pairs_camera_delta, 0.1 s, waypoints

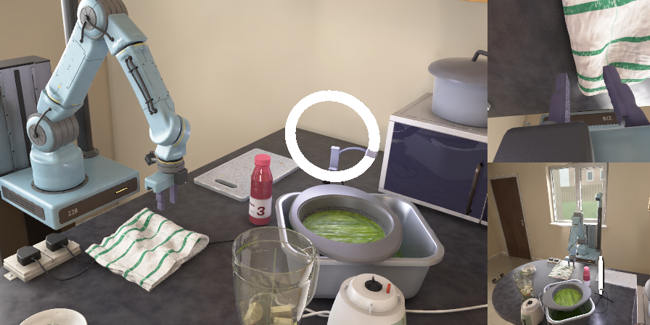R -187 95 1301, -3 91 42, -55 33 -77, 36. Camera 716, 3 -91 -41

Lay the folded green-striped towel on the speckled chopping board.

position x=+9 y=+19 z=+9 rotation rx=-0.3 ry=-0.4 rz=-0.1
